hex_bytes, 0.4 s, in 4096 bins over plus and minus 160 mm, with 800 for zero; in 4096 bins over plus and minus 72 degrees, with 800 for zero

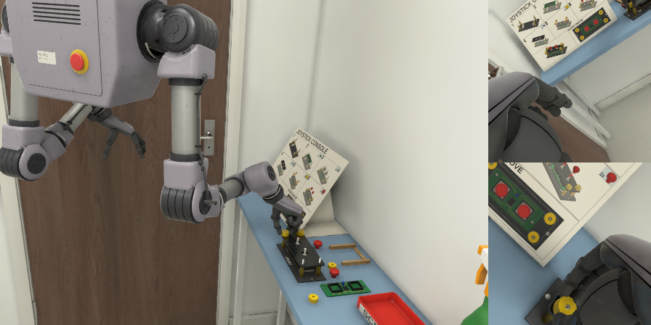R 163 620 1131, 0 100 -1, 91 0 41, 17, tips 16 31 123, 22 63 125, 5 63 125, -11 40 61, -27 37 56. L -373 465 1306, 0 100 0, -94 0 -34, 96, tips 15 12 123, 26 -105 124, 5 -106 125, -16 -106 122, -40 -102 103. Base. Camera 1484, 2 34 94, 100 -6 0

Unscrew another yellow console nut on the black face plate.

7EE7EC8027FA7FE2C7FB28008008008008008008008008007FF8107D28008067ED800800800800800800000800800800800800800800800800800800800800800800800800800
